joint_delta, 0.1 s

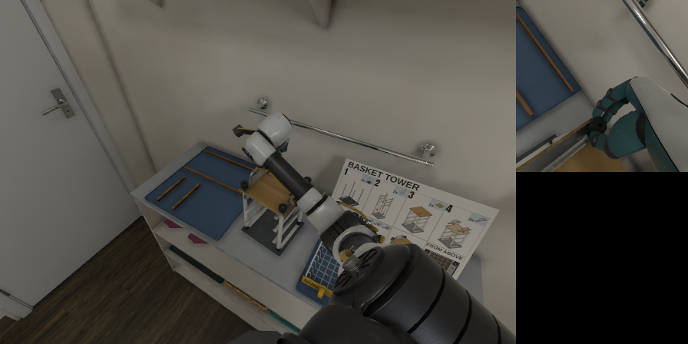R joints 18 39 95 10 -88 48, 479 -520 255, 0 0 -100, 64 -77 0, 18, tips 14 30 124, 23 62 125, 6 64 125, -10 43 56, -22 42 51. Torso joints 459. Base. Head -43 43. Camera 51 -63 786, 53 -50 -68, -68 -73 0

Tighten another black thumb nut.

R478533514559536461498t500499500i500501500m501501500r500499500l501500500 B500500500 E501499
